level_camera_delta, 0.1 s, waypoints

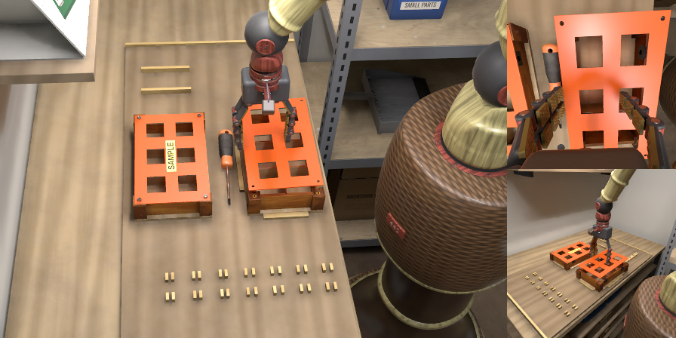R 81 1099 1049, 4 100 1, 99 -5 10, 89. Base. Camera 1208, 4 75 66, 100 -5 0

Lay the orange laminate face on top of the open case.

R502494500500500526488 B501500500
